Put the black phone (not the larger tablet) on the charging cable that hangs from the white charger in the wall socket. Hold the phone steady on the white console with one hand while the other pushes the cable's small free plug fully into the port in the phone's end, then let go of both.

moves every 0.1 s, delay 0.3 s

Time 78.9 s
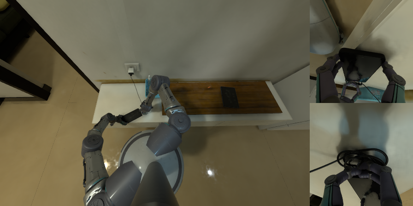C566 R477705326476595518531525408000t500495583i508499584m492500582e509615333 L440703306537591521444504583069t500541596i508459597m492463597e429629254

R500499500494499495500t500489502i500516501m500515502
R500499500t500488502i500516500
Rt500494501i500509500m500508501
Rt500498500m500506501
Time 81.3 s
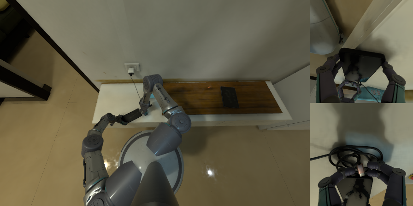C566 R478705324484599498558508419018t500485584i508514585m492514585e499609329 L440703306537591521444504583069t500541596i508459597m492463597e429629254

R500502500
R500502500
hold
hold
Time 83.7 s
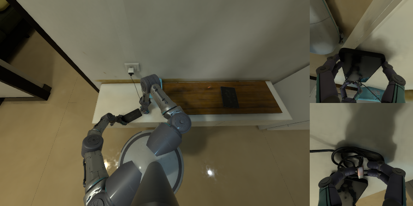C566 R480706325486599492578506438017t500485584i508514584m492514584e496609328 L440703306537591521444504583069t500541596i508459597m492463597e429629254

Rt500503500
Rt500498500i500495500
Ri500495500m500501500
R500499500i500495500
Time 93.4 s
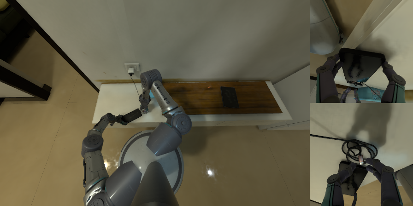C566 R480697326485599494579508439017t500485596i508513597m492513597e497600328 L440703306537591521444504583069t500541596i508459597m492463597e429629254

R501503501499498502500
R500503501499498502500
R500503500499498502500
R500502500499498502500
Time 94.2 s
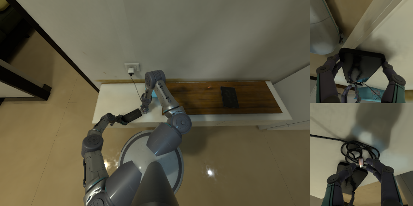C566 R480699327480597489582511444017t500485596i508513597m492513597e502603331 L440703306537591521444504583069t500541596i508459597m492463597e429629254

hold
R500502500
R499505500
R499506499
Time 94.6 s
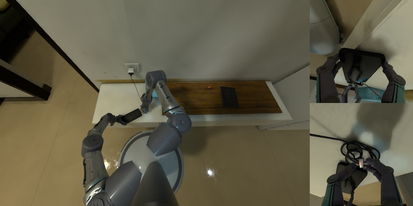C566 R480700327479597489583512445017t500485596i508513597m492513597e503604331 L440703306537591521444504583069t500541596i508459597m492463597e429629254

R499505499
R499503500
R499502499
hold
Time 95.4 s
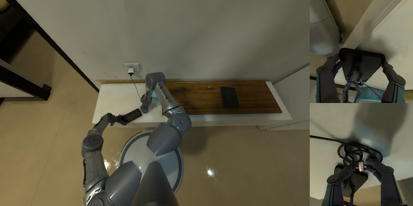C566 R479703326479597489583512445016t500485596i508513597m492513597e503607331 L440703306537591521444504583069t500541596i508459597m492463597e429629254

R499501500497499496500
R499501500498499497500
hold
hold
R500500500t500502500i500500501m500498500
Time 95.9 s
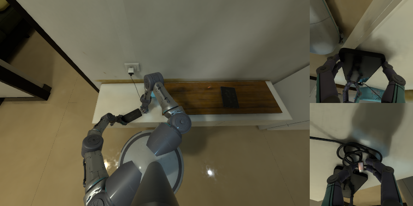C566 R479703326482597486583508445016t500485596i508513596m492513597e499607329 L440703306537591521444504583069t500541596i508459597m492463597e429629254

Rt500505500i500496501m500494500
Rt500505500i500496500
Rt500505500i500495500m500494500
Rt500505500i500495500m500494500
Rt500500499i500495500m500499499
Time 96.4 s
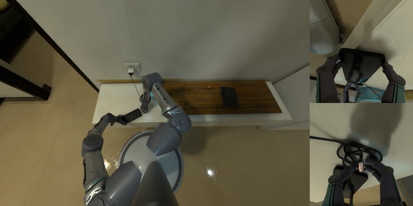C566 R479703326483597486584507446011t500488596i508512597m492510597e498607329 L440703306537591521444504583069t500541596i508459597m492463597e429629254

Rt500504498i500498499m500496498
Rt500512495i500494497m500491496
Rt500518491i500490495m500486494
hold
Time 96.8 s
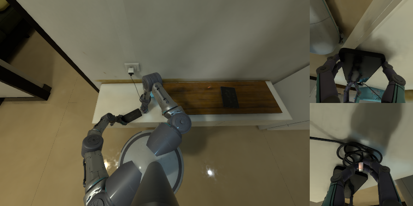C566 R479703326483597486584507446008t500489597i508508597m492508598e498607329 L440703306537591521444504583069t500541596i508459597m492463597e429629254

Rt500510495i500495498m500491496
Rt500505498i500498500m500494498
Rt500506497i500498499
Rt500507497i500497499m500493497
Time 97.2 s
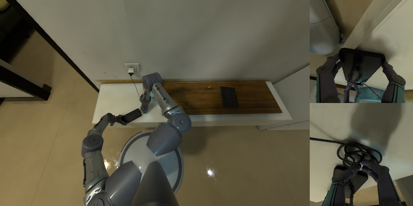C566 R479703326482597486584507446000t500494595i508504595m492505596e498607329 L440703306537591521444504583069t500541596i508459597m492463597e429629254

Rt500509496i500496498m500492496
Rt500510495i500495498m500491496 Lt500466496m500522499
Rt500511494i500494497m500490495
hold
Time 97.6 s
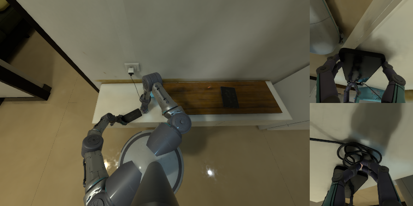C566 R479703326482597486584507446000t500494595i508504595m492505596e498607329 L440703306537591521444504583069t500541596i508459597m492463597e429629254

Rt500513493i500493497m500488495
R500500499501500499500
R500498499502500498500t500509495i500496498m500492496
R499494499503501497500t500501499i500502500m500499499
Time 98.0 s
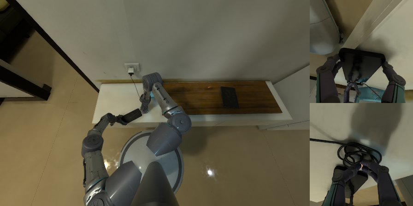C566 R479703327482597486584507446000t500494595i508504595m492505596e498607329 L440703306537591521444504583069t500541596i508459597m492463597e429629254

R499490499504501496500t500495501i500506501m500504500
R500488500504501495500t500494501i500507501m500505500
R500488500504502495500i500505501
R500489500504502495500
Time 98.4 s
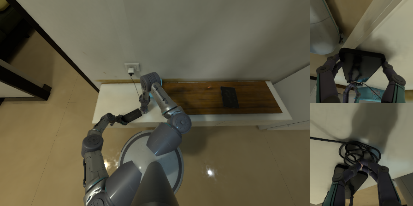C566 R479701326486598489583506445000t500495595i508504595m492506596e496605328 L440703306537591521444504583069t500541596i508459597m492463597e429629254

R500494500503501497500
R500498500501500499500
hold
hold
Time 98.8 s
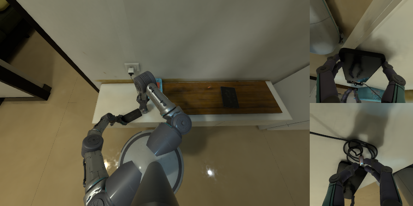C566 R479696326493600496582503444010t500489596i508510596m492510597e490599323 L440703306537591521444504583069t500541596i508459597m492463597e429629254

hold
Rt500495502i500506502m500506502
Rt500482504i500518504m500518504
Rt500471502i500530502m500530502
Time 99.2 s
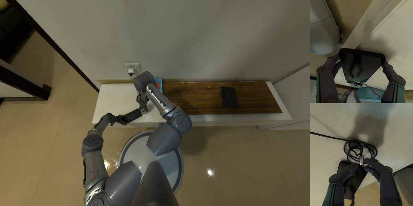C566 R479696326493600496582503444010t500489596i508510596m492511597e489599322 L440703306537591521444504583069t500541596i508459597m492463597e429629254

Rt500468498i500532498m500532498
Rt500477496i500523496
hold
hold
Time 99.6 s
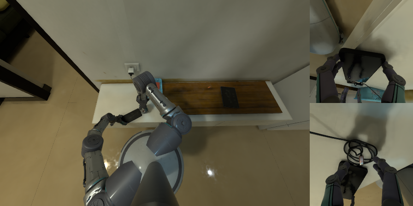C566 R479696326493600496582503444053t500467600i508532600m492532601e489599322 L440703306537591521444504583069t500541596i508459597m492463597e429629254

Rm500502499
Rt500502500i500498500m500499500
Rt500505500i500494500m500495500
Rt500508499i500491498m500492499
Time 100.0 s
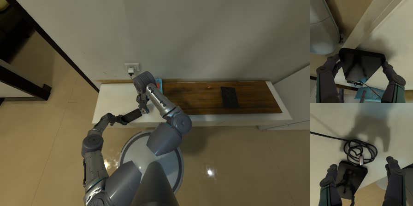C566 R479696326493600496582503444083t500450596i508549597m492549597e489599322 L440703306537591521444504583069t500541596i508459597m492463597e429629254

Rt500510495i500490494m500490495
Rt500510492i500490492m500490492
Rt500509491i500490491m500490490
Rt500509492i500490493m500491492
Rt500509495i500490496m500491495
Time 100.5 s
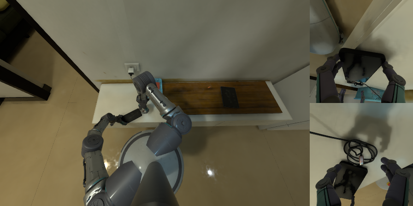C566 R479696326493600496582503444065t500461594i508537594m492537595e489599322 L440703306537591521444504583069t500541596i508459597m492463597e429629254

Rt500509498i500490498m500490498
Rt500508499i500491499m500490499
Rt500509499m500495499
Rt500505500i500495500m500494500
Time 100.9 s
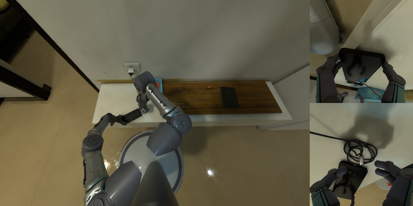C566 R479696326493600496583503444041t500472585i508524586m492526586e489599322 L440703306537591521444504583069t500541596i508459597m492463597e429629254

Rt500504500i500496500m500495500
Rt500501500
Rt500502500
Rt500503500
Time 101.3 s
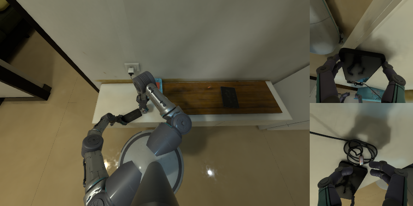C566 R479696326493600496582503444023t500482584i508516585m492516585e489599322 L440703306537591521444504583069t500541596i508459597m492463597e429629254

Rt500501499i500497499m500497499
Rt500501500i500499500m500499500
Rt500501500m500501500
R500503499500500499500i500501500m500501500
R500506499499500498500
R499507499499501497500
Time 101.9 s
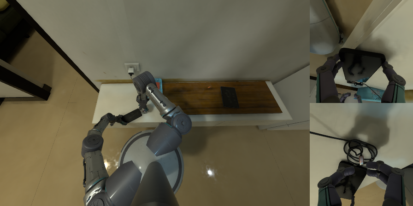C566 R479696326493600496583503444017t500484584i508513585m492513585e489599322 L440703306537591521444504583069t500541596i508459597m492463597e429629254

R499508500499501496500
R499509499499501497500
R499509499499500498500
R500509500
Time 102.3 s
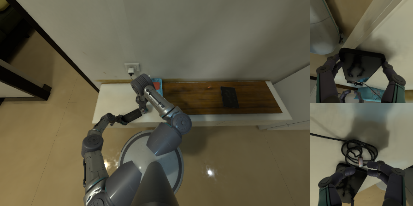C566 R478699326497600495582500443017t500485584i508514585m492514585e487601320 L440703306537591521444504583069t500541596i508459597m492463597e429629254

R500509500
R500509500
R500508500
R500506500
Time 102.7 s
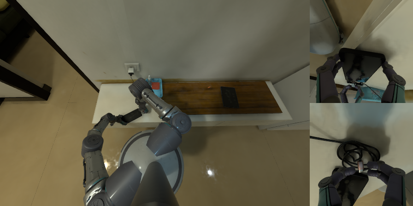C566 R478708323500600493582497443017t500485584i508514585m492514585e483610315 L439707303537591521444504583069t500541596i508459597m492463597e429634251

R500505500
R500503500
hold
hold
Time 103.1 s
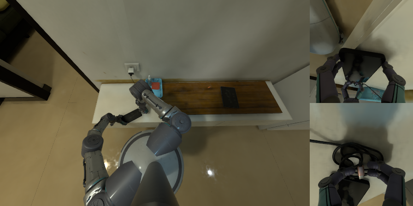C566 R478706326499600494582497443017t500485584i508514585m492514584e484609318 L440703306537591521444504583069t500541596i508459597m492463597e429629254

hold
hold
Rm500499501
Rt500500502
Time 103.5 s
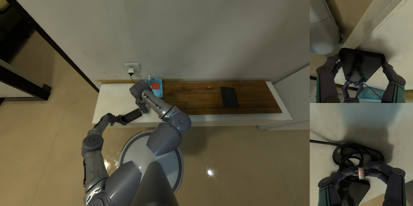C566 R478706326499600494582497443017t500485583i508514585m492514584e484609318 L440703306537591521444504583069t500541596i508459597m492463597e429629254

Rt500503501i500497500m500497501
Rt500504501i500495500m500495500
Rt500502500m500495500
Rt500499500i500495500m500497500
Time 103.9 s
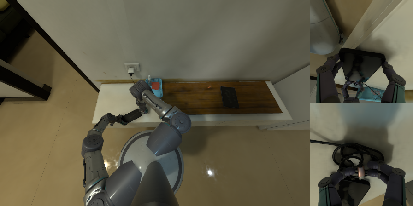C566 R478706326499600494582497443017t500485583i508514585m492514584e484609318 L440703306537591521444504583069t500541596i508459597m492463597e429629254

Ri500495500m500500499
Ri500495500
Ri500495500
R500502500i500495500
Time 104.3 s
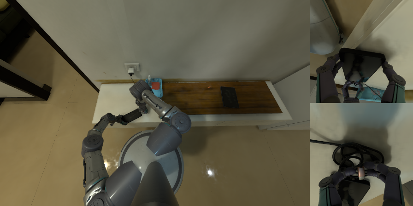C566 R478706326499600493582497443014t500486583i508508585m492513585e484609318 L440703306537591521444504583069t500541596i508459597m492463597e429629254

Ri500495500m500501501
Ri500495500
Rt500501501i500498499
Rt500505499i500497497m500497499
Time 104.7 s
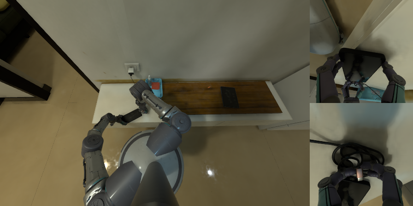C566 R478707326499600494582497443011t500486583i508503585m492514584e484609318 L440703306537591521444504583069t500541596i508459597m492463597e429629254

Rt500509497i500494495m500494498
Rt500511495i500492494m500492497
hold
Ri500491494m500494498
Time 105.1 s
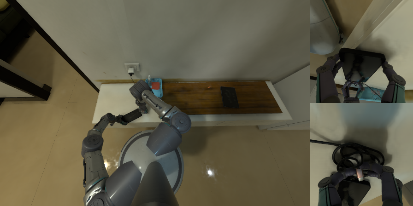C566 R478707326499600494582497443010t500487583i508502585m492514584e484609318 L440703306537591521444504583069t500541596i508459597m492463597e429629254

Ri500491495
Rt500509496
Rt500509495
hold
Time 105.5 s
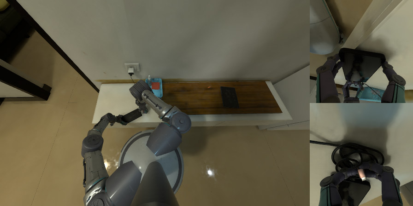C566 R478707326499600494582497443006t500489582i508502584m492510582e484609318 L440703306537591521444504583069t500541596i508459597m492463597e429629254

hold
hold
hold
hold
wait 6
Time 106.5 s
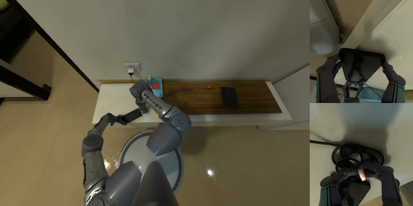C566 R478707326499600494582497443005t500489583i508502585m492510582e484609318 L440703306537591521444504583069t500541596i508459597m492463597e429629254

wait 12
R501500499
R501498499
R500497500t500510495i500490494m500495499
R500496500t500508496
R500494500t500507496i500491495m500497499
R500493500m500496499
